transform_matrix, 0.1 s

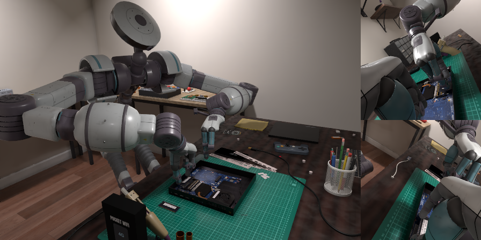R 637 -117 792, -4 1 -100, -30 96 2, 23, tips 22 28 153, 22 86 154, 9 56 79. L 631 9 832, 25 -32 -91, -57 71 -41, 0, tips 29 -55 100, 26 -59 153, 8 -54 93. Base. Camera 1281 -628 1273, -75 59 -31, 62 78 -3
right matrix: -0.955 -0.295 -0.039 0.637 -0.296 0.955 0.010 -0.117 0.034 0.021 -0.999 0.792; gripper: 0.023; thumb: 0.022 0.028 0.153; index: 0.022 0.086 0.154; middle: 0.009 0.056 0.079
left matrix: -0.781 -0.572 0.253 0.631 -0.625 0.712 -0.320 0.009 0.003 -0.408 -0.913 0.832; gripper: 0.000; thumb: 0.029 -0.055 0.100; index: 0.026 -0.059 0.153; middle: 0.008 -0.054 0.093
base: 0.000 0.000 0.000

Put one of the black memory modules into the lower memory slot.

right matrix: -0.955 -0.295 -0.039 0.637 -0.296 0.955 0.010 -0.116 0.034 0.021 -0.999 0.788; gripper: 0.007; thumb: 0.022 0.037 0.151; index: 0.023 0.077 0.152
left matrix: -0.781 -0.571 0.253 0.631 -0.625 0.712 -0.320 0.009 0.003 -0.408 -0.913 0.832; thumb: 0.029 -0.055 0.099; index: 0.026 -0.058 0.154; middle: 0.008 -0.054 0.094
